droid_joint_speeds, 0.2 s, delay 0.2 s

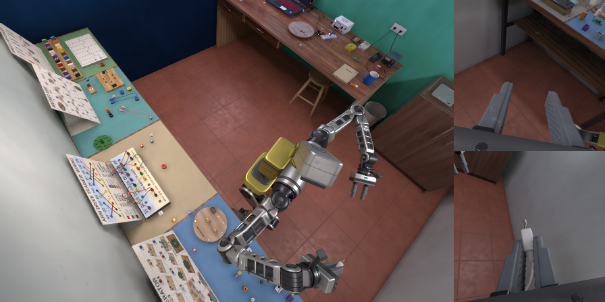R joints 86 102 -33 107 140 -77 111, 314 -346 465, 65 66 -39, 67 -24 70, 11. L joints 114 77 -113 134 -71 30 -17, 383 123 206, 36 -76 -53, -90 -43 0, 40. Torso joints 310. Base. Camera -41 -599 1245, -24 41 -88, 78 62 8

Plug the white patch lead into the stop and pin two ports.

[0.04, -0.92, 0.10, 0.30, -0.56, 0.18, -0.29, 1.00, -0.01, 0.00, 0.00, 0.00, -0.01, -0.01, 0.00, 0.64, 0.003, 0.000, 0.000, 0.00]
